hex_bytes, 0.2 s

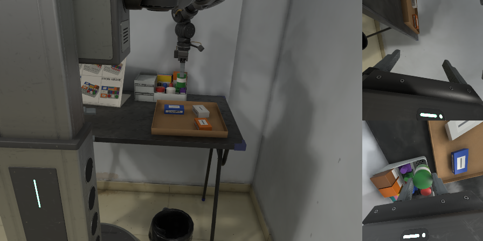R 23 317 1290, -1 100 -1, -3 -1 -100, 48. L -264 368 748, 94 9 33, 19 -94 -29, 110. Base. Camera 1193, 2 41 91, 100 -6 0

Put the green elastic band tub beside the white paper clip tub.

8147AD81880080080096A800800800800800800000800800800
